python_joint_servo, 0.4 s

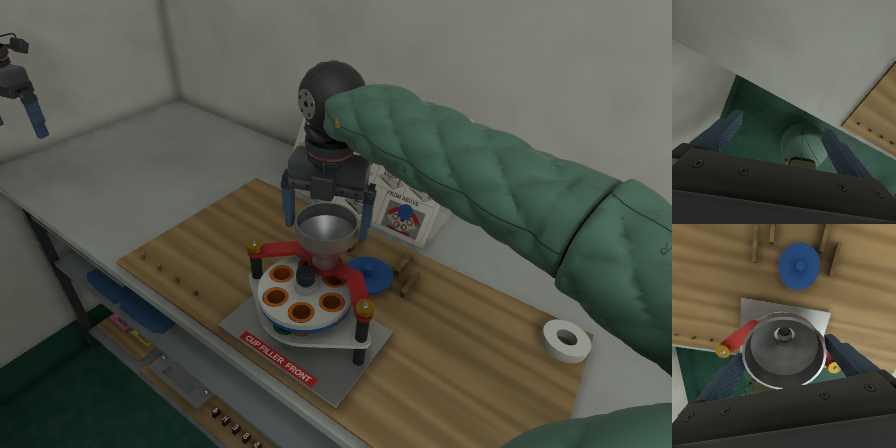R joints 122 57 -110 117 -72 88 50, 667 -277 225, 0 1 -100, 11 -99 -1, 109. L joints 114 64 -101 107 103 -97 43, 714 404 237, 0 0 -100, 0 -100 0, 110. Torso joints 525. Base. Camera 167 -450 647, 75 24 -62, 33 -94 4
right.servo_j([2.130, 0.995, -1.921, 2.038, -1.254, 1.539, 0.879])
right.gripper.move(0.109)
left.servo_j([1.992, 1.121, -1.757, 1.871, 1.797, -1.698, 0.748])
left.gripper.move(0.110)
torso.move(0.525)
base.move(0.000, 0.000, 0.000)

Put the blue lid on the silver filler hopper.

right.servo_j([2.174, 0.986, -1.912, 2.014, -1.209, 1.576, 0.858])
left.servo_j([1.991, 1.121, -1.757, 1.872, 1.797, -1.697, 0.748])
